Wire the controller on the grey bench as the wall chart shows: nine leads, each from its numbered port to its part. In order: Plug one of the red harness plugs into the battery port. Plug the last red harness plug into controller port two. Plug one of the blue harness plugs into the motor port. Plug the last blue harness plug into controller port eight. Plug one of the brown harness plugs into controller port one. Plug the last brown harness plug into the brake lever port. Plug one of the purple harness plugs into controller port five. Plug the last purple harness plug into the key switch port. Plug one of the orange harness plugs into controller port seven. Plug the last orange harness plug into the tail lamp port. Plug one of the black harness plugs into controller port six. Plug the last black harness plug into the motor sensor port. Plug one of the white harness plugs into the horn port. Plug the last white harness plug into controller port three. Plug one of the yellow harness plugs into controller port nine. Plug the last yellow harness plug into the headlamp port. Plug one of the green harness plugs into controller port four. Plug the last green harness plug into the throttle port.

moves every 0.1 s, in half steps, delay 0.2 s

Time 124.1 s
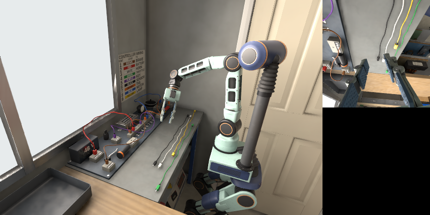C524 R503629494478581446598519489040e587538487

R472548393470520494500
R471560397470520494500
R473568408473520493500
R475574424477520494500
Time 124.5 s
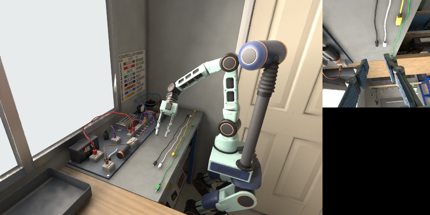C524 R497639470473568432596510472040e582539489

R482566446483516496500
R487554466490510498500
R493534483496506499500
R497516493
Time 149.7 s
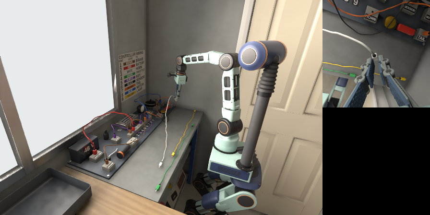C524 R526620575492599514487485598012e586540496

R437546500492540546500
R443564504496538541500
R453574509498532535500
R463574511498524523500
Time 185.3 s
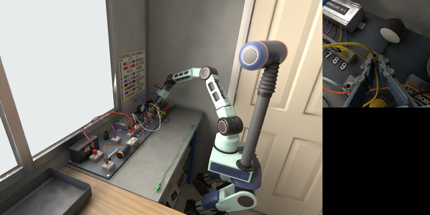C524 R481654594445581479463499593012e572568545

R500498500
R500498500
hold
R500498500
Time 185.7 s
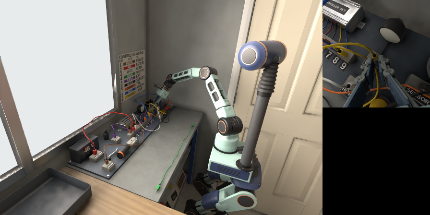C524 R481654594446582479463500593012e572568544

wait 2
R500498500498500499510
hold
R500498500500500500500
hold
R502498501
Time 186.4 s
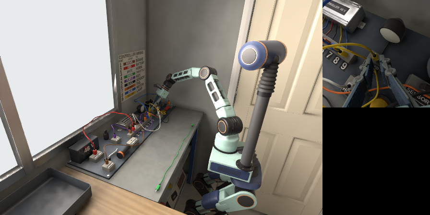C524 R480653594447582479463500593022e571568544

R509484504
R517464507
R528442509502498494500
R535426512504496488518
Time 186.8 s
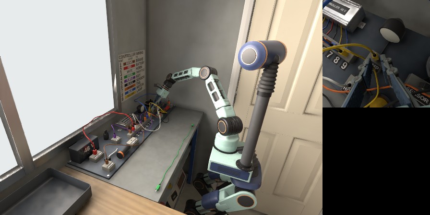C524 R481652594447582479464500593022e572567544

R544418506509492477500
R554416496512488465500
R560426476518482454500
R567444459521480449500
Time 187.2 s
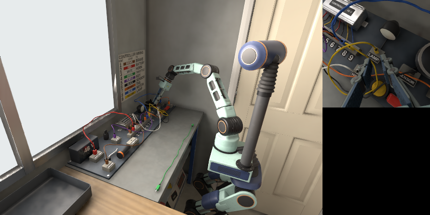C524 R489637596455587481461500592028e572563540

R569464443524478448500
R568482433524476448500
R563500427523476453500
R562508421525476457500
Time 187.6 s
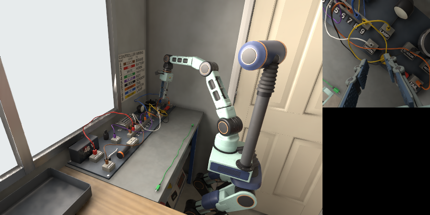C524 R503624588490599491449503586040e567556528

R560514420527474458500
R560520417527474461500
R559526419528472466500
R562530421529472469500
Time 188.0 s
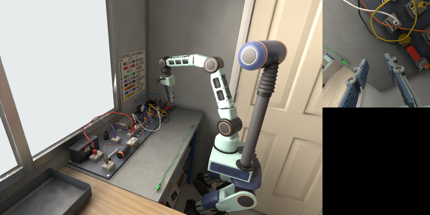C524 R516625572523597511435506576040e569546510

R565540428532472471500
R563550437533472477500
R564562447534472480500
R560572463533474484500
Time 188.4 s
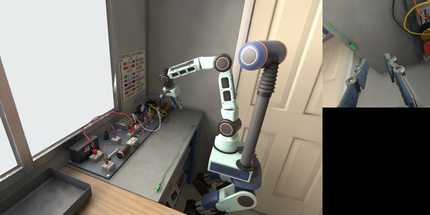C524 R529631555539584539422507562040e577541494

R546578486531476490500
R536576501526480494500
R521558508517486497500
R510538510510492500500
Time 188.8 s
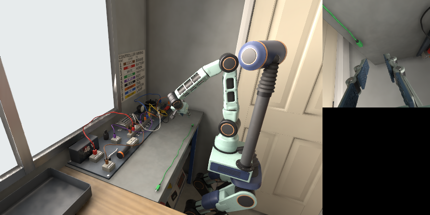C524 R542646546537565567411502546040e579540488

R505520506504498501500
hold
R500500500500500500500
hold
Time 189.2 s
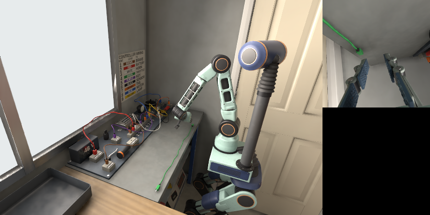C524 R545656548532557575408500540040e571542492

hold
B498500500
B491500500
B479500500
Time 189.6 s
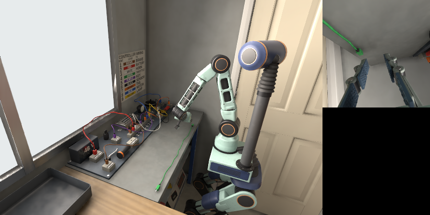C524 R545656548532557575408500540040e571542492

B473500500
B477500500
hold
hold
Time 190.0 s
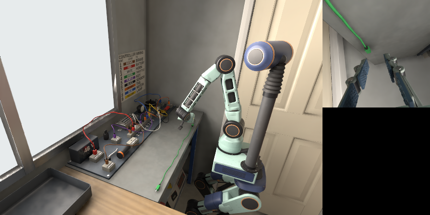C524 R552656545533557575408500540040e578542489

hold
hold
hold
hold
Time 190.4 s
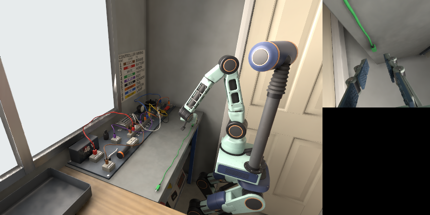C524 R554656544532557575408500540040e580542488

R506512512500502500482
R513524524
R511530520
R504528508
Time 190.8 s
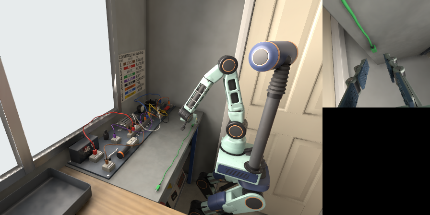C524 R555657546533557575409500541038e579542489

R499520502
R500512500
R500506500
hold
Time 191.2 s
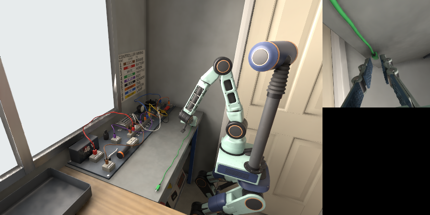C524 R556663548533557575409500541022e574544492

hold
R500500500500500500478
hold
hold
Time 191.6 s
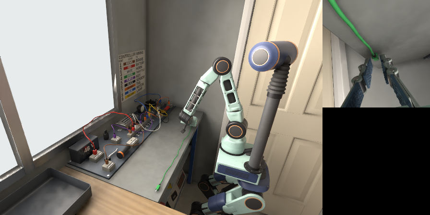C524 R556663548533557575409500541022e573545492

hold
hold
hold
hold
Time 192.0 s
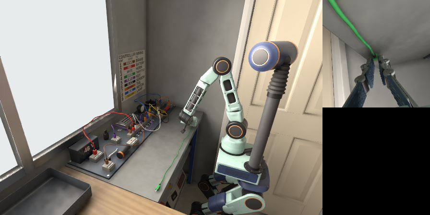C524 R556663548533557575409500541012e573545492

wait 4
R499500502
hold
hold
hold
R496480492499504502500
R488456482499508504500
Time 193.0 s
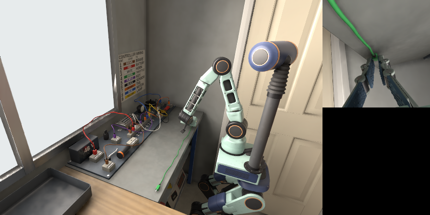C524 R556663548533557575409500541012e573545492

R475434473497516515500
R460420470494526523500
R445412467490534532500
R430414464487538540500
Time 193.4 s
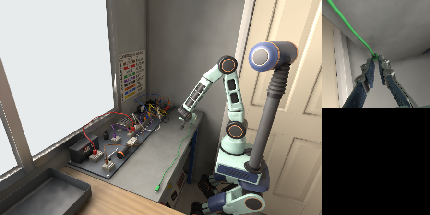C524 R552652544535561571413493549012e584541486

R422420465485538546500
R412428468483536549500
R410442472481532552500
R406450474480530554500
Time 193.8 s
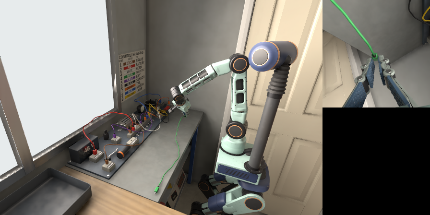C524 R539636537532576557432477569012e591539482

R408460478480528554500
R406466478478528556500
R404472477478528556500
R406478478478530556500
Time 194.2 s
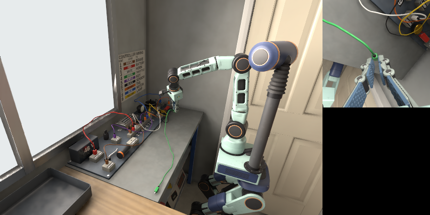C524 R519625531510591539461467586012e594539481

R404488480478530556500
R402498480478532553500
R403518486479534548500
R404538491480536547500
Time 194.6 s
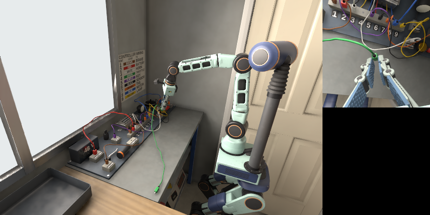C524 R498620527479594526495473596012e595538481

R410560500481536541500
R419576507484532533500
R435586513490526522500
R454584514493518514500
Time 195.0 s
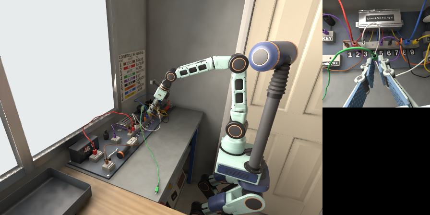C524 R475629525453586521530492595012e586540486

R468566512
R479548510498504503500
R491526506
hold
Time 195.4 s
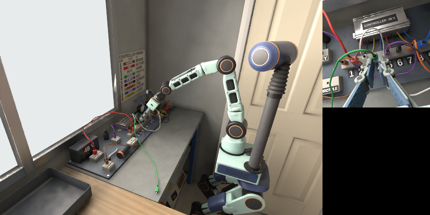C524 R466643528448582523540500592012e577543490

hold
hold
R496514499501500503500
R492524502
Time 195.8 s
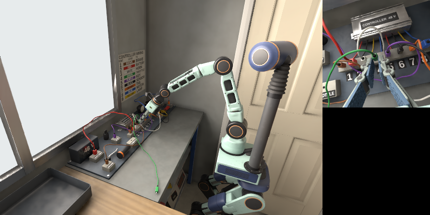C524 R465646528448582523541500591012e575544491

R489526505
R489520505
R493516503
R500512500
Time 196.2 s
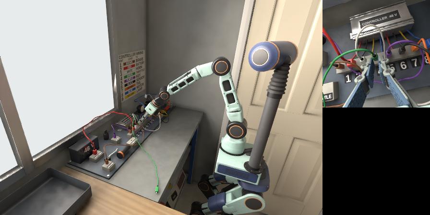C524 R463650529447582523541500591012e571546492

R500512500
hold
hold
R500516500
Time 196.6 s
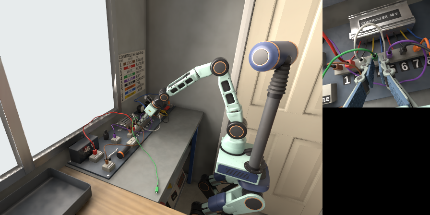C524 R463651529446581523541500591012e571546492

R500522500
R500526500
R500530500
hold
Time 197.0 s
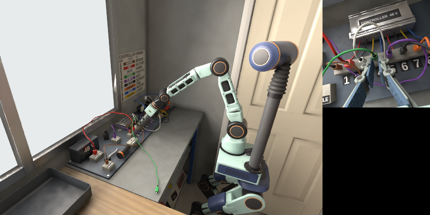C524 R463652529446580524541500591012e570546492

hold
R500510500
R500500500
R500498500
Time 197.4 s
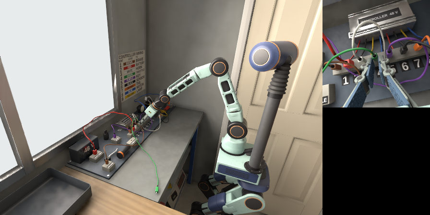C524 R463653529445580524541501591012e570546491

hold
hold
R501498498500500500510
hold
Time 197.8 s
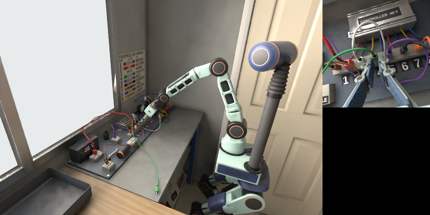C524 R463653529447581523541500591012e570546492

hold
hold
R506490499
R516470494
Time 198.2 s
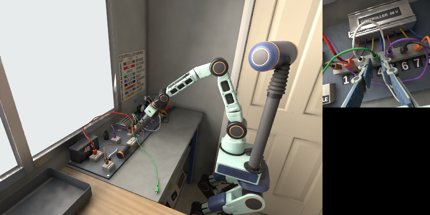C524 R463653529447581523541500591022e570546492

R528444488500502500500
R537420482498504496500
R546410466491510492518
R549410447486516485500
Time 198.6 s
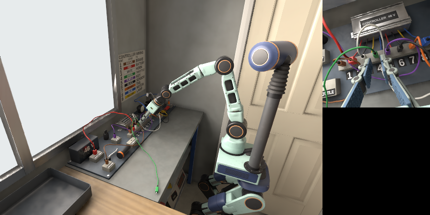C524 R467644527447582524542500591022e576543490

R545424422480522479500
R542440400474530475500
R536466389469532471500
R528486383466530472500
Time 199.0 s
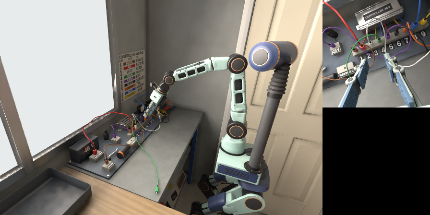C524 R477626513460589520554506584040e588540483

R523500382463528472500
R520510380462528471500
R518514383461528473500
R517516385459528474500
